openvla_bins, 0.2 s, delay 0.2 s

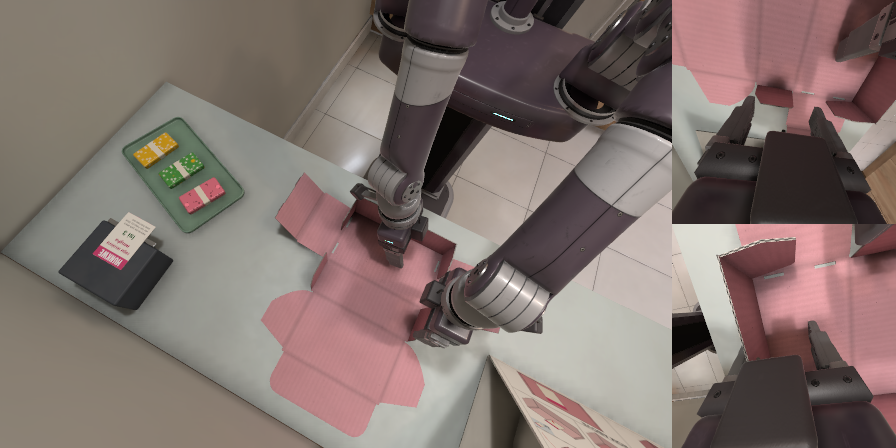R 138 45 659, 23 50 83, -46 81 -36, 66. L 165 151 550, -6 35 93, 46 -82 34, 80. Base. Camera 1488, 7 -36 -93

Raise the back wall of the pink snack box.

128 128 128 128 128 128 179 127 134 144 128 128 128 216 128 128 128
